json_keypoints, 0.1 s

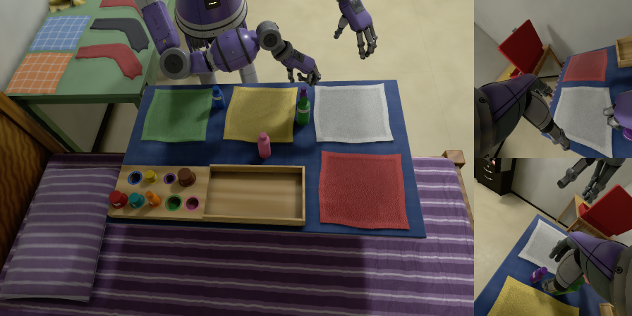R 337 217 119, -1 0 -100, 47 88 -1, 49, tips 15 15 124, 24 79 125, 6 79 125, -10 40 66. L 363 359 243, 0 0 -100, -94 -34 0, 96, tips 15 12 123, 21 -106 124, 4 -106 125, -13 -107 122. Base. Camera 1094 -92 992, -52 2 -85, 25 96 -13
{"right": {"points": [338.2, 217.4, 239.4, 321.2, 186.2, 119.6, 353.5, 247.5, 119.1], "thumb": [15.0, 14.7, 124.5], "index": [23.9, 78.9, 125.3], "middle": [6.3, 79.0, 125.3], "ring": [-10.0, 40.4, 65.6]}, "left": {"points": [362.5, 359.0, 362.6, 308.1, 339.1, 242.6, 417.0, 378.8, 242.6], "thumb": [15.0, 12.0, 123.1], "index": [21.1, -105.7, 124.2], "middle": [4.0, -106.2, 125.3], "ring": [-12.5, -106.9, 121.5]}, "base": [0.0, 0.0, 0.000]}

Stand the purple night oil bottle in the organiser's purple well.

{"right": {"points": [339.3, 223.2, 230.4, 323.6, 192.3, 110.4, 355.3, 253.8, 110.4], "thumb": [14.4, 14.8, 124.5], "index": [24.4, 78.9, 125.3], "middle": [5.6, 79.0, 125.3], "ring": [-9.9, 40.4, 65.7]}, "left": {"points": [362.4, 359.2, 362.6, 308.0, 339.2, 242.6, 417.0, 378.9, 242.7]}, "base": [0.1, 0.2, 0.000]}
